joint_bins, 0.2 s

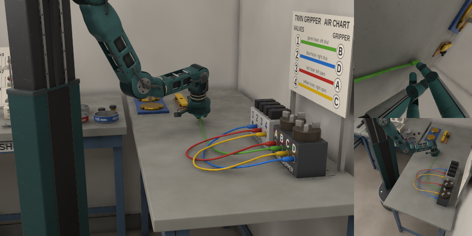R joints -63 20 78 9 -89 -45, 224 505 34, -25 76 -60, -19 57 80, 31, tips 0 35 135, 15 9 161, -15 9 161. Torso joints 722. Base. Camera 909 -1158 526, -41 87 -27, 90 43 -1

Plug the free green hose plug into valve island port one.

128 128 120 128 136 126 53 128 128 128 128 128 128 128 128 128 128 128 128 128
